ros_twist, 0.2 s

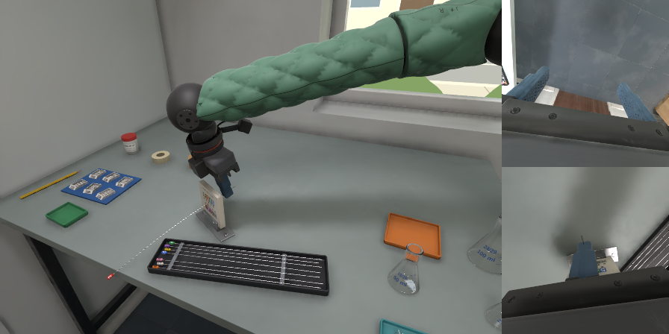R 898 -572 75, -14 -22 -97, -84 55 0, 0. L 713 -45 299, 0 0 -100, 0 100 0, 110. Camera 660 -105 435, 31 -81 -50, -94 -34 -3

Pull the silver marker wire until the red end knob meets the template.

right_twist: {linear: {x: -0.012, y: -0.020, z: -0.019}, angular: {x: 0.13, y: -0.09, z: -0.02}}
right_gripper: {position: 0.000}
left_twist: {linear: {x: 0.000, y: 0.000, z: 0.000}, angular: {x: 0.00, y: 0.00, z: 0.00}}
left_gripper: {position: 0.110}
